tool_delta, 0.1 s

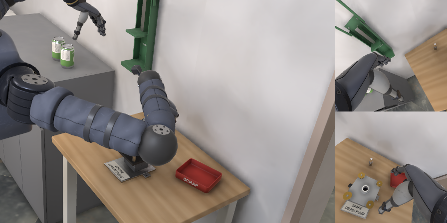R 52 741 1197, -20 97 10, 81 10 58, 96, tips 15 -12 123, 24 105 124, 6 106 125, -10 40 66, -21 39 60. L -222 555 1469, 0 100 0, -76 0 -65, 96, tips 15 12 123, 21 -106 124, 4 -106 125, -13 -107 122, -28 -104 102. Camera 958, 6 50 86, 99 -12 0

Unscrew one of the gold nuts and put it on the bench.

R523496508497491491500t500500500i500500500m500500500r500500500l500500500 L500500500500500500500
